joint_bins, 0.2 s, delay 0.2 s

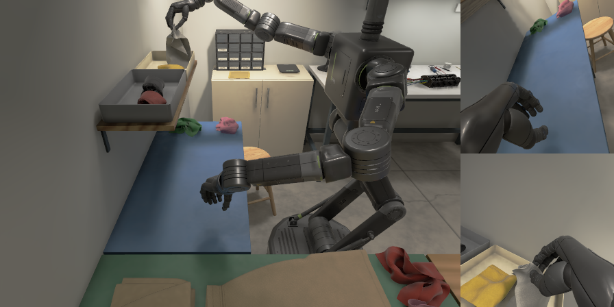R joints 99 30 -47 33 83 -67 -5, 709 -301 1318, 25 44 -86, 94 11 33, 1, tips 17 43 121, 21 59 125, 4 59 124, -13 55 122, -27 58 110. L joints 69 62 -86 73 123 -52 -67, 504 363 913, 2 -4 -100, -50 86 -5, 25, tips 15 -27 124, 21 -66 126, 4 -67 125, -13 -67 122, -27 -69 109. Torso joints 368. Base. Camera 480 1033 1538, -1 -84 -55, -100 1 0

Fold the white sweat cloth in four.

122 132 129 131 128 130 124 0 128 128 128 128 128 128 128 128 128 128 128 128 128 128 128 128 128 128 128 128 128 128 66 128 128 128 128 128 128 128 128 128 128 128 128 128 128 128 128 128 128 128
